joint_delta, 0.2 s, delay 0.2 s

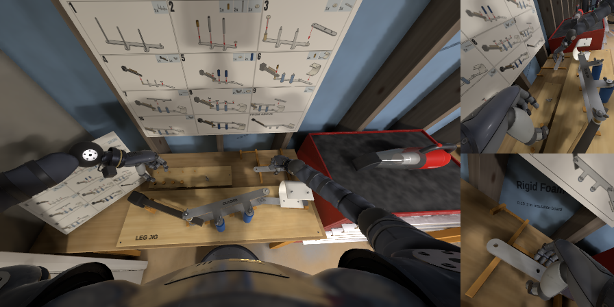R joints 24 37 -49 71 25 -33 40, 569 -276 13, 3 9 -100, 100 0 3, 45, tips 15 17 124, 21 77 125, 4 77 125, -12 77 122, -28 79 110. L joints 41 77 -61 113 100 -42 -19, 424 260 251, -16 -20 -97, -71 71 -3, 26, tips 15 -18 125, 15 -75 126, 6 -44 74, -10 -41 66, -21 -39 60. Torso joints 906. Base. Camera 124 -3 777, 59 -3 -80, -4 -100 0

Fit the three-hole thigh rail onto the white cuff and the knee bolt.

R500500500500500500500485t500507500i500491500m500491500r500491499l500493500 L500500500500500500500501t500500500i500501500m500500499r500500499l500500500 B500500500
